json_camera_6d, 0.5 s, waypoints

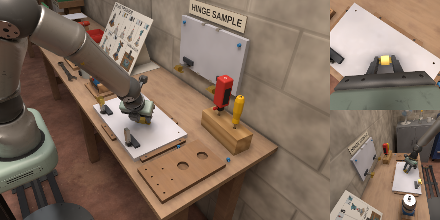R -84 31 958, 12 42 90, 97 16 -20, 36. Camera 624, 1 -81 -58
{"arm": {"position": [-0.084, 0.031, 0.958], "rotation": [0.233, -0.893, 0.384, 0.965, 0.164, -0.204], "gripper": 0.036}}

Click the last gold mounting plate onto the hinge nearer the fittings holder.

{"arm": {"position": [-0.084, 0.032, 0.958], "rotation": [0.236, -0.892, 0.385, 0.964, 0.166, -0.206], "gripper": 0.000}}
